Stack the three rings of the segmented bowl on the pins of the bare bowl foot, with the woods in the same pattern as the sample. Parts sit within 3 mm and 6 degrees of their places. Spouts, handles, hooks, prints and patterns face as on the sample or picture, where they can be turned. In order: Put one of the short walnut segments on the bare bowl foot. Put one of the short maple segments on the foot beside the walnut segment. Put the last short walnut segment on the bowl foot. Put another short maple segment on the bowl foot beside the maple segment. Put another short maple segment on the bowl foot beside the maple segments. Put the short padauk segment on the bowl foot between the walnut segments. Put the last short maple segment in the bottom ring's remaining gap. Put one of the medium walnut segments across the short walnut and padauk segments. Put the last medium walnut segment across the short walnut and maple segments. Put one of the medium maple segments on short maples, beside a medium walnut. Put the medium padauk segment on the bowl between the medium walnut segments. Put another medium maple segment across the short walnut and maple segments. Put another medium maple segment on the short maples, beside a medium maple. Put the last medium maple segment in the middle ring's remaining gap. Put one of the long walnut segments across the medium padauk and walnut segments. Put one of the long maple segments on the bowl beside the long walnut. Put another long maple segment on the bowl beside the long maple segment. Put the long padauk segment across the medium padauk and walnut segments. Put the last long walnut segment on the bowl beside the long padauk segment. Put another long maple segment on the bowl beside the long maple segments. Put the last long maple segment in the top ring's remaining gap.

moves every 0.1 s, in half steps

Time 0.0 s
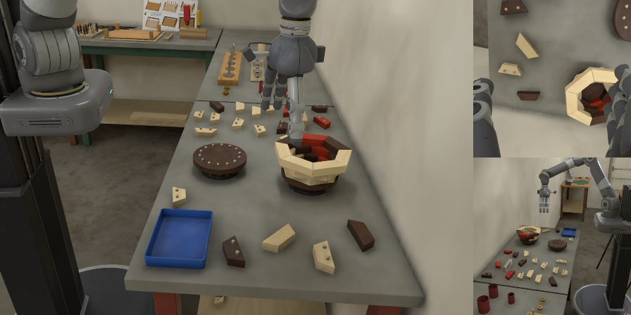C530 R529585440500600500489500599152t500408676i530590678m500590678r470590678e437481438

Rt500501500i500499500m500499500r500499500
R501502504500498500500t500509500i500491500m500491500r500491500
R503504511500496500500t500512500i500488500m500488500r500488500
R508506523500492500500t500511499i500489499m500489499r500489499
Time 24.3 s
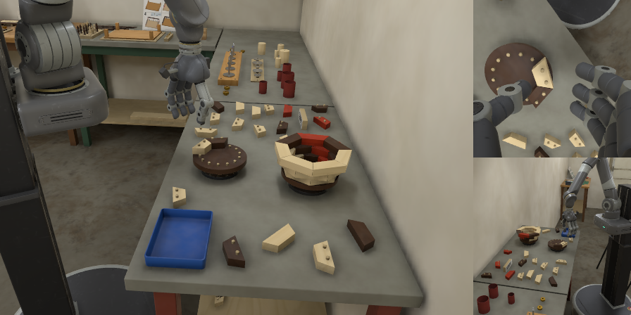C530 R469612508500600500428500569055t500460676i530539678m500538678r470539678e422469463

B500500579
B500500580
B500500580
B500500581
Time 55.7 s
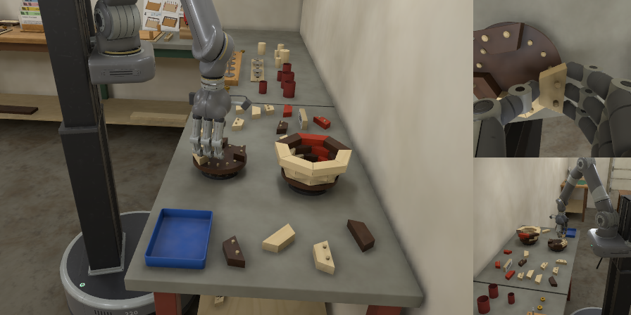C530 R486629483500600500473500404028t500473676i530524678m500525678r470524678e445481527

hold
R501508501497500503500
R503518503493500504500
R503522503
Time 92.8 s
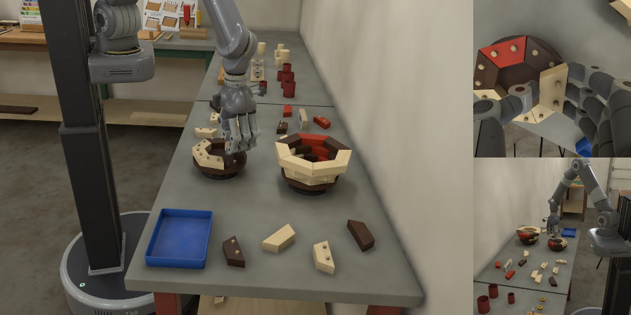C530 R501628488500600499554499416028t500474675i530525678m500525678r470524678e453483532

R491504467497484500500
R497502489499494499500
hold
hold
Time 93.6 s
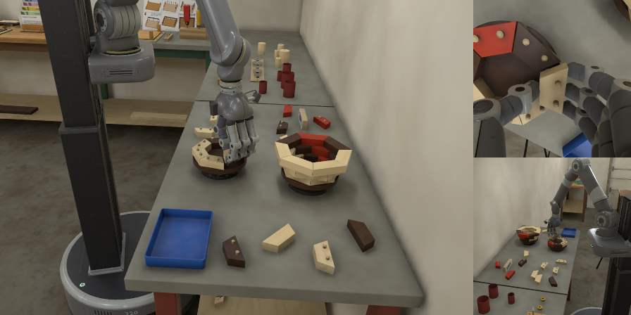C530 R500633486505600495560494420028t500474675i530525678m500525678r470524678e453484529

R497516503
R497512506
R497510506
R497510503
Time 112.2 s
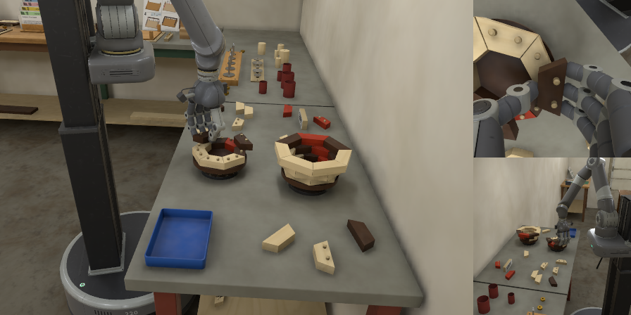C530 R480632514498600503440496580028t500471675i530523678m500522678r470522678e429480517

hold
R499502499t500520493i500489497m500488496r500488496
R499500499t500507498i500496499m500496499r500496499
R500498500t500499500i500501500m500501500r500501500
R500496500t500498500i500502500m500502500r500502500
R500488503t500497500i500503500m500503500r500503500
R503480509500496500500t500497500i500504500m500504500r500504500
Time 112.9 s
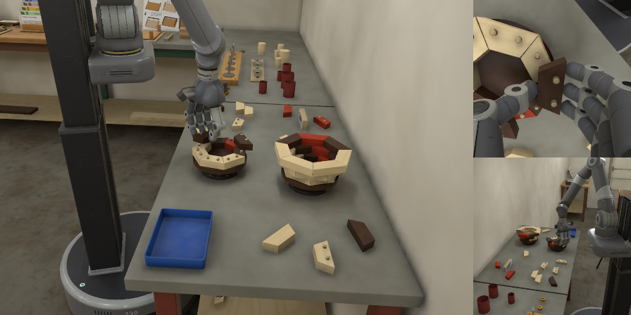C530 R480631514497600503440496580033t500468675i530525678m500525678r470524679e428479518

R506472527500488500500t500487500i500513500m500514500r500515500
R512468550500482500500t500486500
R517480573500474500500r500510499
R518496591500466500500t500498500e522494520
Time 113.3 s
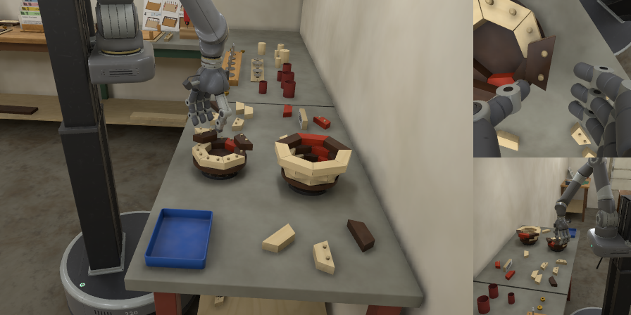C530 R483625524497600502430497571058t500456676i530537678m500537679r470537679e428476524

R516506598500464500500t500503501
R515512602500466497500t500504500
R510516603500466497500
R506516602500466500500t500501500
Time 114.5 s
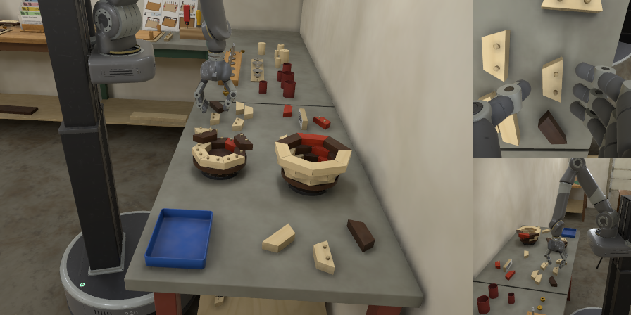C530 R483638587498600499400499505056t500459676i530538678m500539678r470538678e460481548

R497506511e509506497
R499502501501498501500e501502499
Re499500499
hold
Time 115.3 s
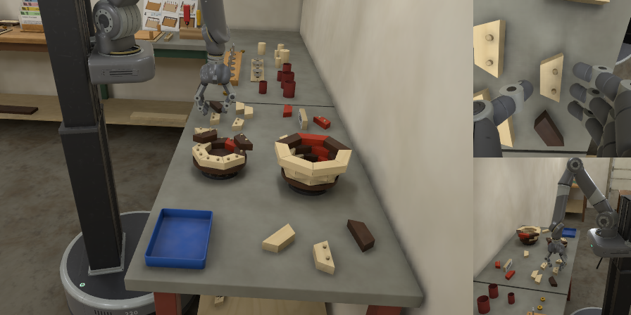C530 R482642588498600500400498503048t500463676i530534678m500534678r470534678e465484549

R501540501t500505500i500495500m500494500r500495500
R501532501t500505500i500495500m500494500
R500520500t500505500i500495500m500494499r500496500
R499510499t500505500i500495500m500494500r500496500
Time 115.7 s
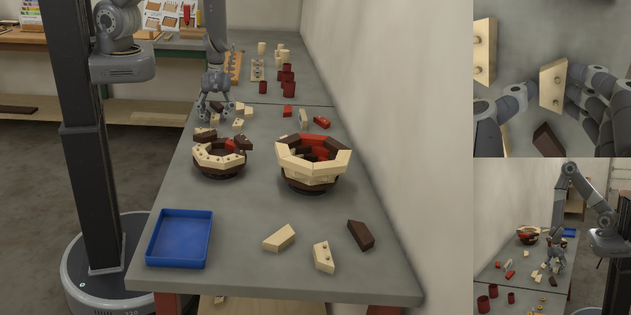C530 R482650589498600500400498503036t500468676i530529678m500527678r470529678e471489553

Rt500505500i500495500m500494500r500496500
Rt500505500i500495500m500495500r500496500
Rt500499500i500495500m500500499r500496500
R500498500t500499500i500500499r500496500
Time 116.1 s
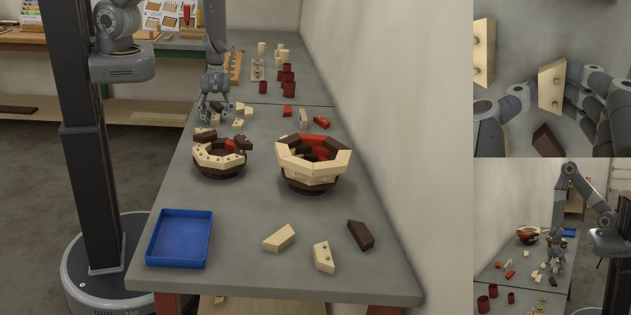C530 R482650589498600500400498503031t500470676i530524678m500524679r470525678e471489553

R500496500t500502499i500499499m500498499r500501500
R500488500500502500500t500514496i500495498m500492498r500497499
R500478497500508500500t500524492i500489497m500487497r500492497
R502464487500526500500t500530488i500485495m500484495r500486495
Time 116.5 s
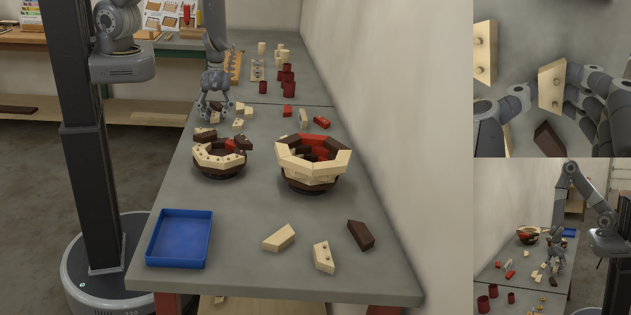C530 R482647588498600500400498506029t500472676i530524678m500524678r470525678e469487552

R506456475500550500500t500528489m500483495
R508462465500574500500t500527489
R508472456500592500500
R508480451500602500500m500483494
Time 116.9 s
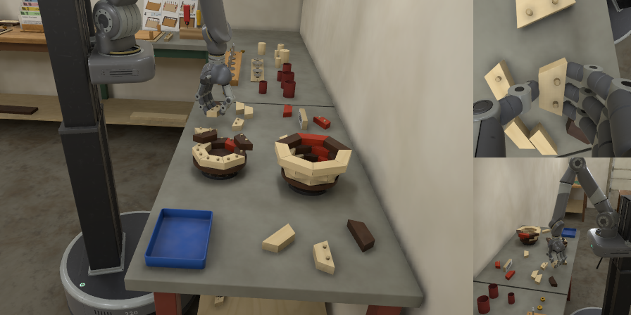C530 R484639581499600501417499556028t500473676i530524678m500524678r470524678e458480548

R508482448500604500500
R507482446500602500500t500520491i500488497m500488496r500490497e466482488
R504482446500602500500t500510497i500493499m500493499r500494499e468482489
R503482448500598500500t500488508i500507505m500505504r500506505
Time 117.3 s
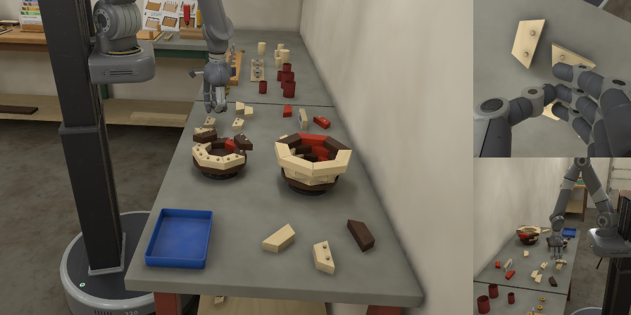C530 R485635569500600501484499599000t500494668i530508673m500512675r470510673e451476546

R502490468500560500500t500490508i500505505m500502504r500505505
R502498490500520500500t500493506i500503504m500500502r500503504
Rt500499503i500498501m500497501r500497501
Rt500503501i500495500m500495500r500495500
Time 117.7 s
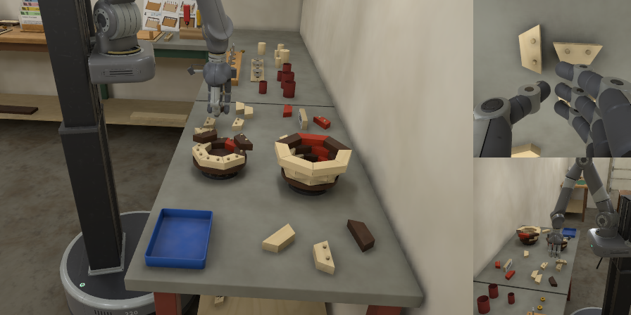C530 R486634565500600502512498599004t500486676i530512678m500513678r470514678e448475546

R500500500500500500500t500498500i500502500m500502500r500501500
R499500501500496500500t500488500i500512500m500511500r500511500
R497500503500488500500t500479500i500521500m500518500r500518500
R496500507500474500500t500475500i500519500m500523500r500519500
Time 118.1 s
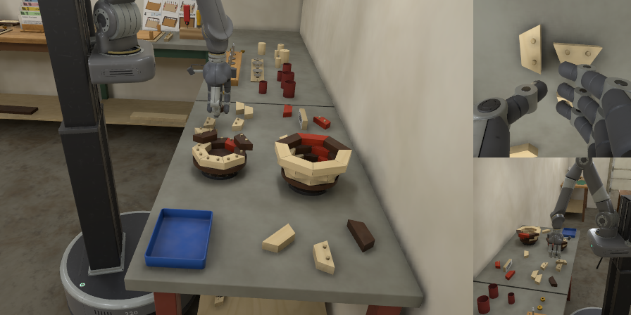C530 R486634565500600502508498600019t500478676i530520678m500521678r470521678e448475546

R493502510500458500500i500518500m500518500r500518500
R490504513503446500500
R490504515503436500500i500507500
R490504515501432501500
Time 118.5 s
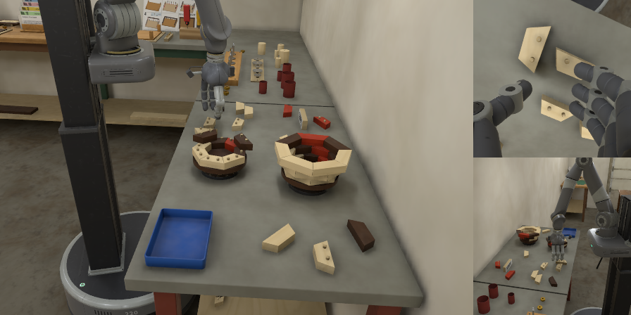C530 R484634568499600503468497595054t500460676i530537678m500538678r470538678e449476543

R490506518501434501500
R490508518501434501500
R488510517501434501500
R488510517501432501500
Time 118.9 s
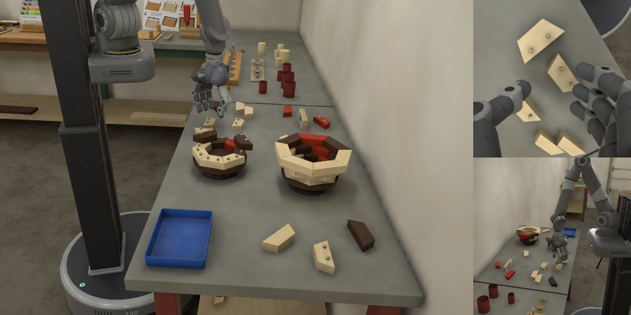C530 R481636572497600503425496566056t500459676i530538678m500538678r470539678e451478540

R488510517501432501500
R488510517500438500500
R491510514500446500500
R494508511501460501500
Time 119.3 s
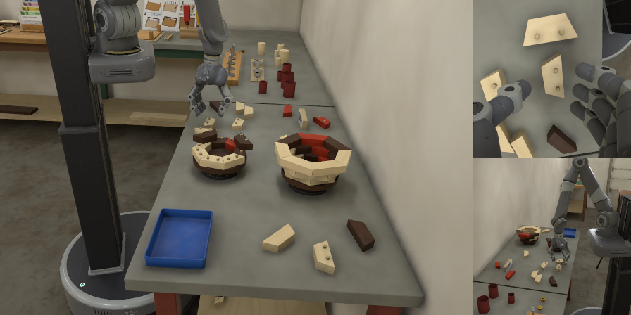C530 R479638575495600501403495523056t500459676i530538678m500538678r470539678e455481539

R497504506500476500500
R497502503500490500500
hold
hold
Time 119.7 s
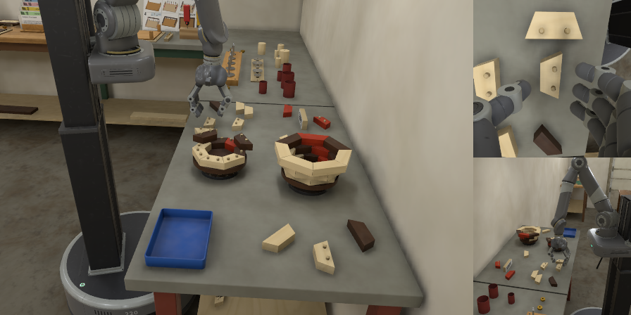C530 R478639576495600501401495512056t500459676i530538678m500538678r470539678e456482539

R500514500500500500500t500502500i500498500m500498500r500498500
R497528503t500505500i500495500m500495500r500495500
R497538503e539526509
R499540501t500505500i500495500m500495500r500495500
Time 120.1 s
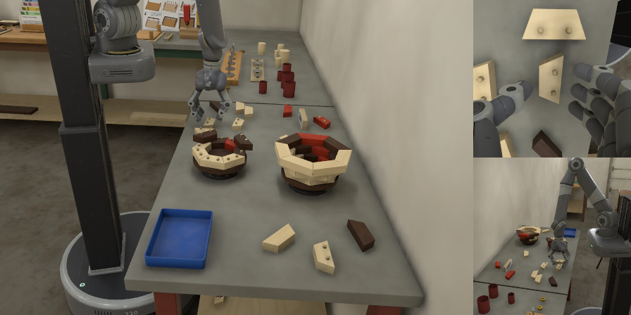C530 R478644577495600501401495511049t500462676i530535678m500535678r470535678e462485540

R499534499t500505500i500495500m500495500r500495500
R500522500t500505500i500495500m500495500r500495500
R500510500t500505500i500495500m500495500r500495500
Rt500505500i500495500m500495500r500495500
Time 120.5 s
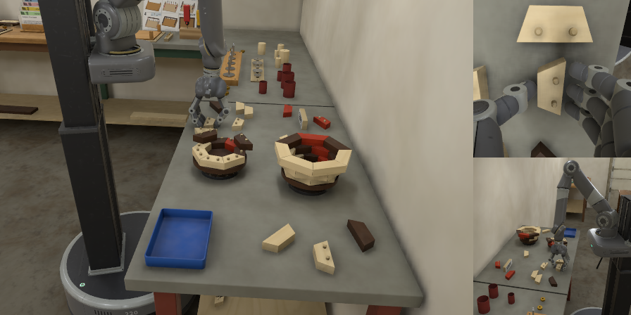C530 R478650577495600501401495512038t500468676i530529678m500529678r470530678e468489542

Rt500505500i500495500m500495500r500495500
Rt500505500i500495500m500495500r500495500
R500498500t500502500i500495500m500495500r500495500
R500496500t500505498i500498499m500498499r500498499
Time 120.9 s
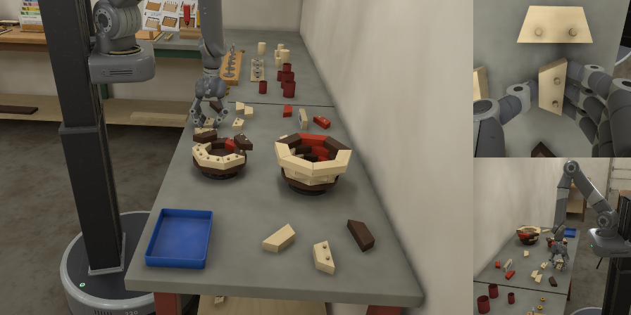C530 R478650577495600501401495512031t500470676i530525678m500525679r470525678e467489542

R500488500500502500500t500516495i500494498m500493498r500493498
R500478497500508500500t500526490i500489496m500488496r500489496
R500464489500526500500t500528488i500486495m500486495r500486495
R502456479500548500500i500485495m500485495r500485495
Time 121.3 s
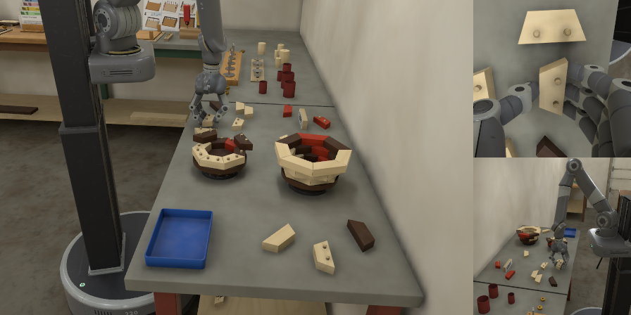C530 R478645576495600501402495521028t500473675i530525678m500525678r470525678e462485541

R501462466500572500500m500484495
R502472459500590500500t500526489
R502478456501600501500
R501482455501602501500
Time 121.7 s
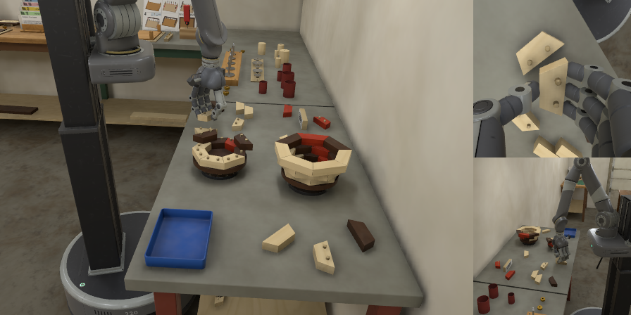C530 R478638567497600504436495577028t500473675i530524678m500524678r470525678e450478538

R500482453500602500500
R501482455500600500500
R501482455500600500500
R501482452499600501500
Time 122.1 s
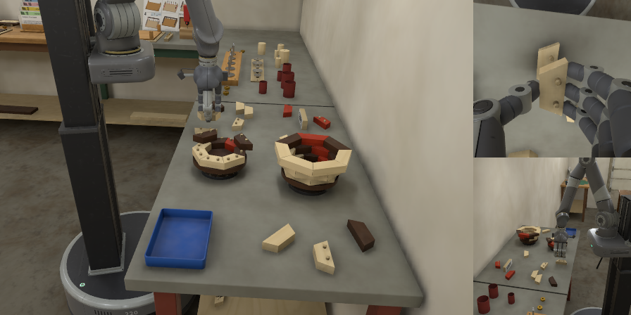C530 R479634557501600506510494599028t500473675i530524678m500524678r470525678e442473540

R500482453499600501500
R500482456500600500500
R498482455500600500500
R497482453500600500500
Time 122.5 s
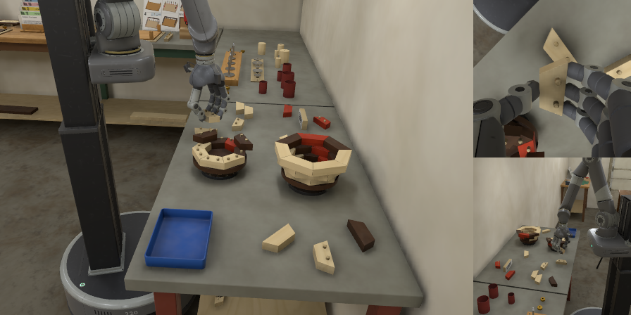C530 R478630546504600504578495563028t500473675i530524678m500524678r470525678e436470544

R497482456500600500500
R497482456497602500500
R495482455499602501500
R495482460500594500500
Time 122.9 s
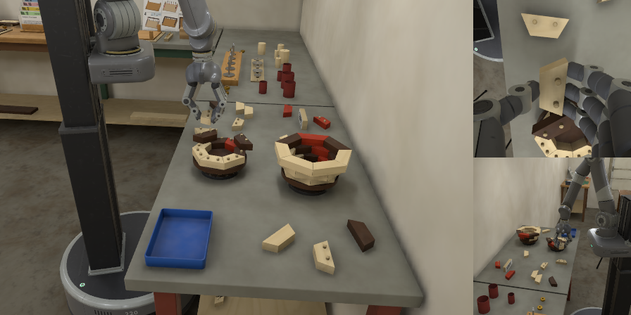C530 R478626536505600500599495488028t500473675i530524678m500524678r470525678e433468549

R496490476500556500500
R500496492499518501500
R500500500499502501500
hold
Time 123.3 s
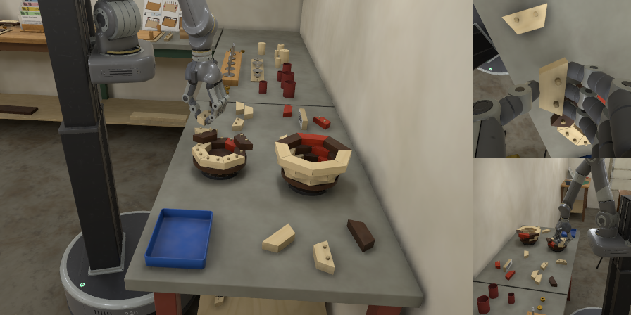C530 R477624533505600498593495463028t500473675i530524678m500524678r470525678e432467551

R499498496499506499500
R498494480500544500500
R497490465500582500500e497500503
R495490457500598500500
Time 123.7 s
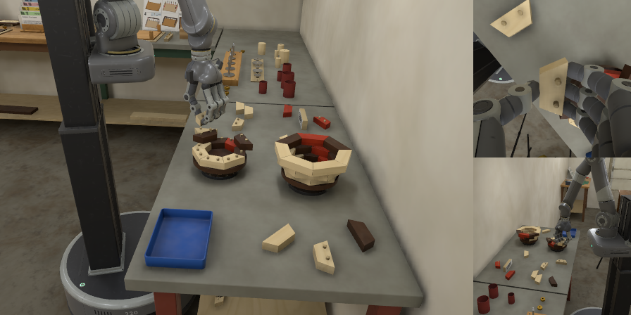C530 R477623529504600496576495435028t500473675i530524678m500524678r470525678e432467551

R494490456500602500500
R495492457500602500500
R495496457500602500500
R494498456499602501500
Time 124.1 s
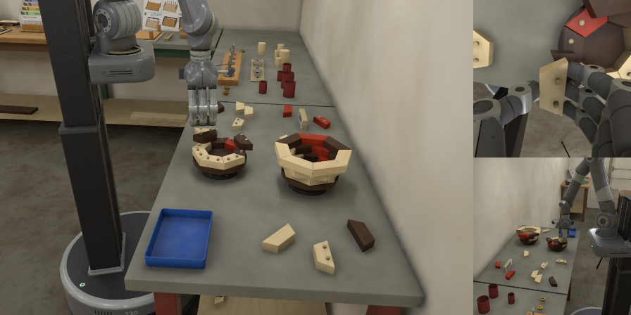C530 R476622519501600495506495400028t500473675i530524678m500524678r470525678e434468552

R492498457499602501500
R494500459497602500500
R492500457497602500500
R492500457500602500500
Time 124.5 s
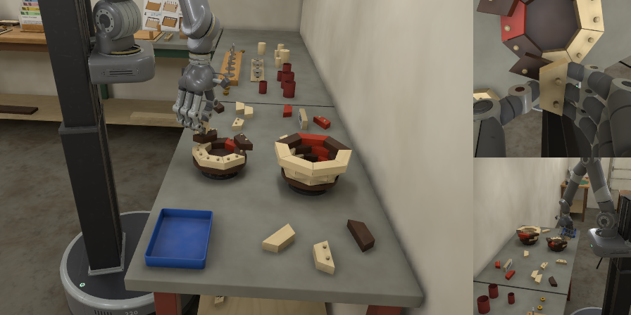C530 R474621509496600496433495426028t500473675i530524678m500524678r470525678e440469552

R492502460500600500500e524512488
R492504463499592501500
R494506467497582500500
R496506479499560499500
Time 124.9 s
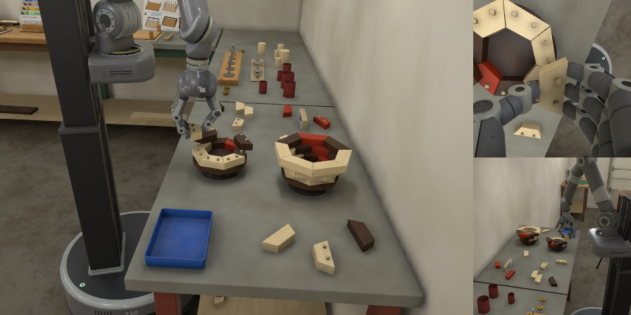C530 R472622501495600499401494489028t500473675i530524678m500524678r470525678e446472550

R496504487500534500500
R496502493500514500500
hold
hold
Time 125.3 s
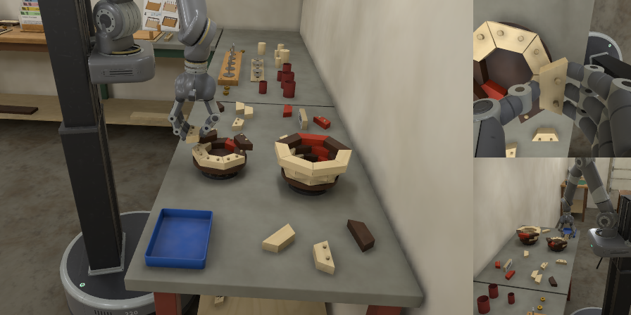C530 R472623499495600500400495505028t500473675i530524678m500524678r470525678e447473549

R503506500499500501500
R503514500497500503500
R504520499
R503522500
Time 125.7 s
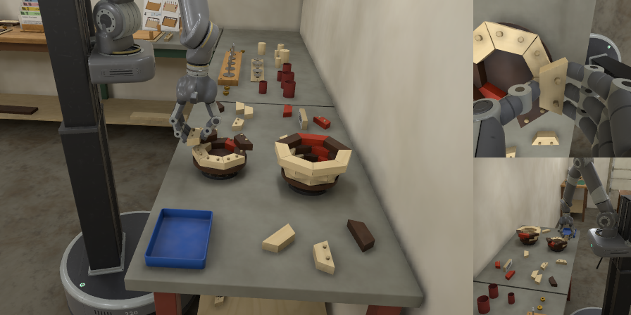C530 R472626499494600499400494505028t500473675i530524678m500524678r470525678e450475549

R503520500
R503516500
R501514501
R500512500
